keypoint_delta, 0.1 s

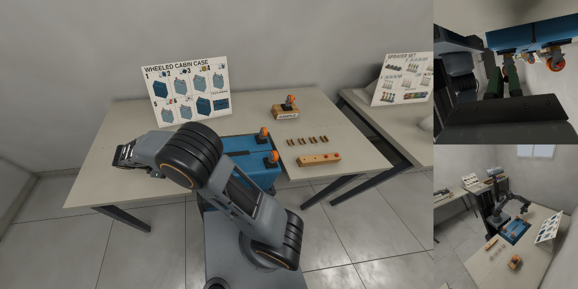R -137 523 300, 86 50 10, -12 1 99, 13. Base. Head -5 52. Camera 609, 0 79 62, 100 0 0

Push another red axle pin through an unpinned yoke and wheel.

R503500501498499512502499486 B500500500 E500500
